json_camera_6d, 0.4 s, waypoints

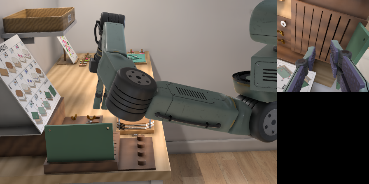R -118 27 1421, -17 89 43, 24 46 -86, 28. Base. Camera 587, -3 -96 -27
{"arm": {"position": [-0.118, 0.027, 1.421], "rotation": [0.955, 0.045, 0.293, 0.240, 0.458, -0.856], "gripper": 0.028}, "base": [0.000, 0.000, 0.000]}

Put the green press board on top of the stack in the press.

{"arm": {"position": [-0.175, 0.048, 1.348], "rotation": [0.999, -0.036, 0.014, 0.023, 0.270, -0.962], "gripper": 0.028}, "base": [0.000, 0.000, 0.000]}
